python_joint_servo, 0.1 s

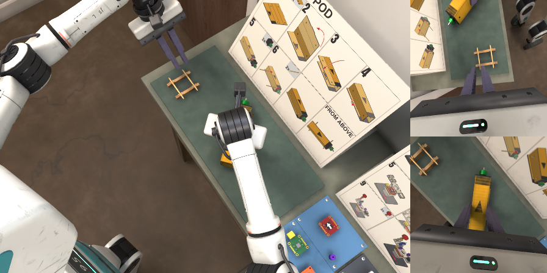R joints 59 4 -56 77 -137 96 31, 550 20 40, 23 12 -97, 42 -91 -1, 40. L joints 73 33 -60 47 -92 90 -98, 614 269 62, 2 -39 -92, -95 27 -14, 15. Torso joints 376. Base. Camera 277 -145 940, 23 24 -94, 65 -76 -3
right.servo_j([1.038, 0.061, -0.982, 1.348, -2.386, 1.680, 0.546])
right.gripper.move(0.040)
left.servo_j([1.279, 0.582, -1.048, 0.814, -1.599, 1.568, -1.707])
left.gripper.move(0.015)
torso.move(0.376)
base.move(0.000, 0.000, 0.000)

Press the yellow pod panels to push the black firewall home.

right.servo_j([1.035, 0.064, -0.982, 1.352, -2.386, 1.676, 0.544])
right.gripper.move(0.030)
left.servo_j([1.272, 0.577, -1.049, 0.803, -1.600, 1.559, -1.716])
